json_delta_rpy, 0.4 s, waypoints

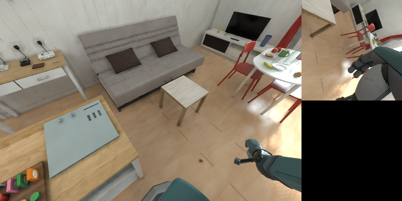R 490 1 872, 23 -29 -93, 91 39 11, 56, tips 15 11 124, 21 83 126, 4 82 126. Base. Head 46 49. Camera -6 229 1494, 46 47 -75, 72 -70 0

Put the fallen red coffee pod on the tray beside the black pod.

{"arm": {"position": {"x": 0.1, "y": 0.4, "z": -102.9}, "rotation": {"roll": 0.1, "pitch": 0.0, "yaw": 0.1}, "thumb": {"thumb_x": 0.0, "thumb_y": 0.1, "thumb_z": 0.0}, "index": {"index_x": 0.0, "index_y": 0.2, "index_z": 0.0}, "middle": {"middle_x": 0.0, "middle_y": -0.2, "middle_z": 0.0}}, "base": {"forward": 0.2, "left": 0.0, "turn_left": 0.0}}
